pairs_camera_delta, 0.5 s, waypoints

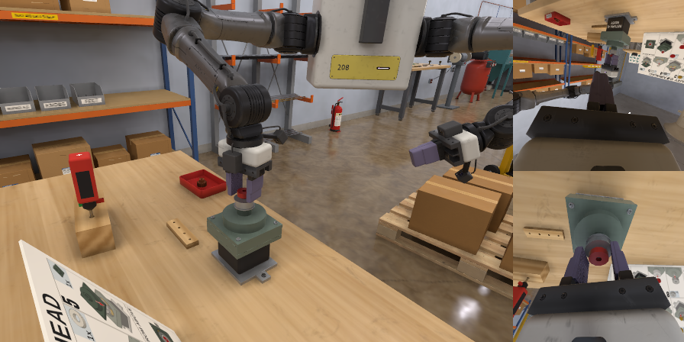R -25 40 619, -2 91 40, 81 25 -53, 37. L 357 -31 674, -92 35 20, -5 40 -91, 0. Base. Camera 467, 2 -91 -41

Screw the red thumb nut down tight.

R: position x=+0 y=+0 z=+1 rotation rx=+1.7 ry=-57.4 rz=-25.0 | L: position x=+0 y=+0 z=+0 grip=+1 | base forward=+0 left=+0 turn_left=+0.0
